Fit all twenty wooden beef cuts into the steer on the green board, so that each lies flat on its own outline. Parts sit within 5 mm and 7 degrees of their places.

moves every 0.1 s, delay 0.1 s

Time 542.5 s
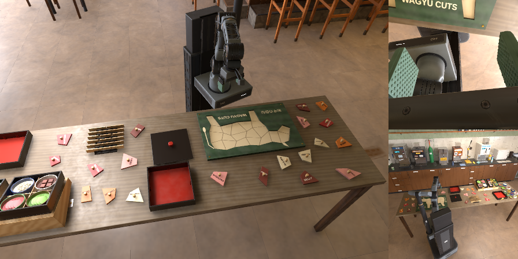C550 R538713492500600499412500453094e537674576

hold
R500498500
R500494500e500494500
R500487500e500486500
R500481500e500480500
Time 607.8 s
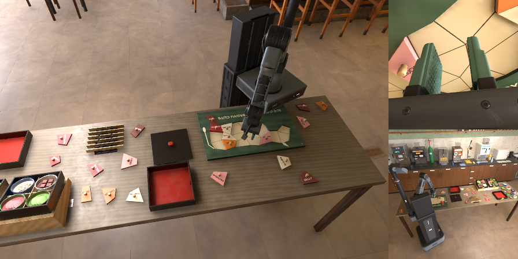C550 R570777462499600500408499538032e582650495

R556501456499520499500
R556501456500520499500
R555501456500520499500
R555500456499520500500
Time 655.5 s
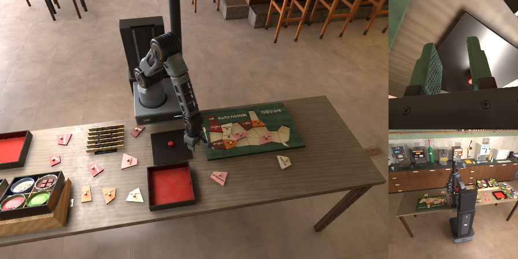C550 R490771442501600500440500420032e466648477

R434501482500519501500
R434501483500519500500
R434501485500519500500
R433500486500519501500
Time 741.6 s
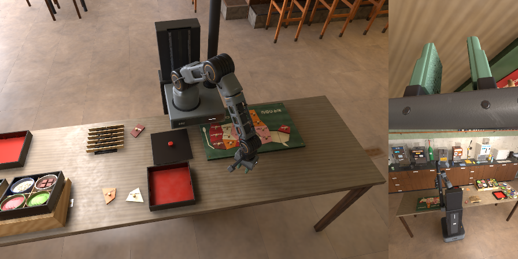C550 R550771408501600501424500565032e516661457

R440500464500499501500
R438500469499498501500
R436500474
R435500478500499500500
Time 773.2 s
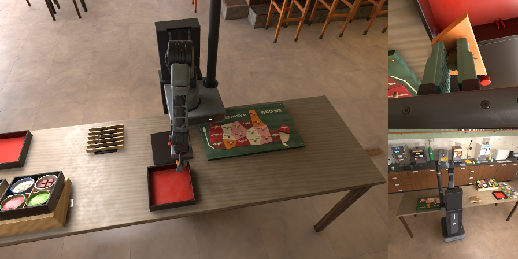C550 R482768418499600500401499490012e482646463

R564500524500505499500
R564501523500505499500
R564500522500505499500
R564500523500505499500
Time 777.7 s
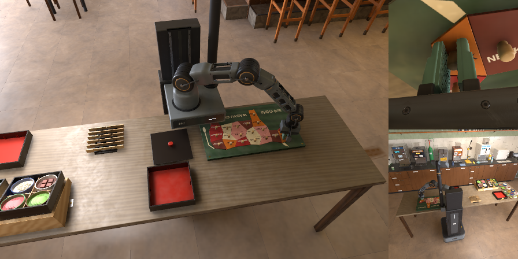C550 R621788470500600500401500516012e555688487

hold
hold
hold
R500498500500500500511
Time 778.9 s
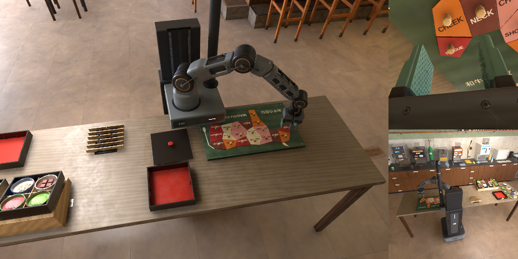C550 R618762471500600501401500516059e547669489

R461489510
R463496510500500501500
R472500508
R482500505
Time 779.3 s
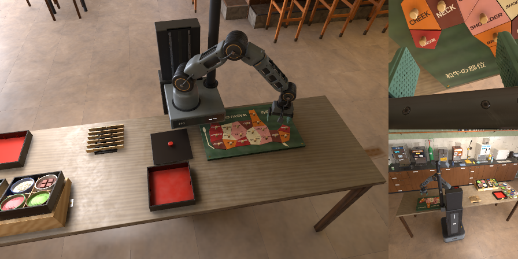C550 R602756475500600500401500516094e537656492

R491500502
hold
hold
hold
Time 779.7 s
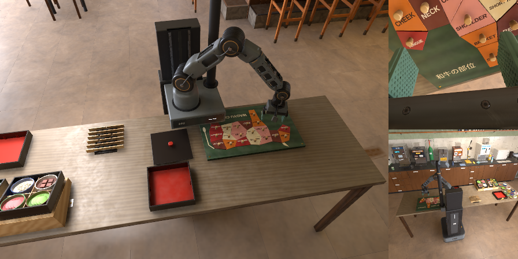C550 R597756476500600500401500516094e534653493

hold
hold
hold
hold
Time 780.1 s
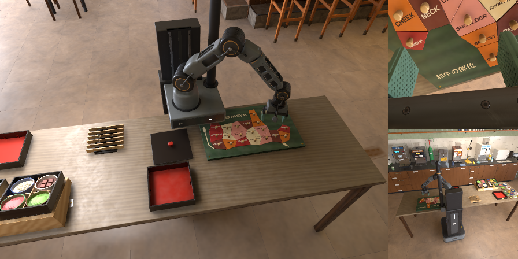C550 R597756476500600500401499516094e534653493

hold
hold
hold
hold
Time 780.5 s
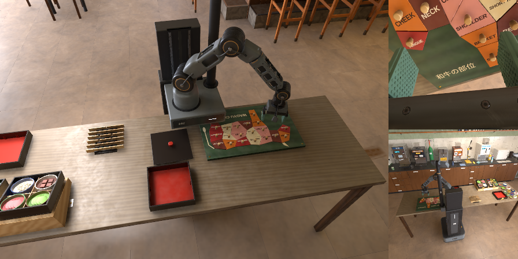C550 R597756476500600500401499516094e534653493

done
